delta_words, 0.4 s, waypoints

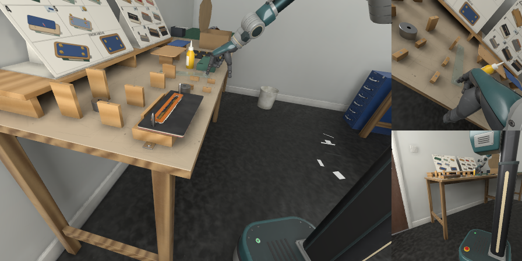R 120 249 817, 1 100 2, -97 0 25, 61, tips 15 -7 124, 15 94 127, 6 43 74, -10 40 66, -21 39 60. Base. Camera 1075, 5 57 82, 100 -8 0

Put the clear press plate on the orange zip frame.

R up 28 tipaway 0 close 1t500502500i500504499m500500500r500500500l500500500
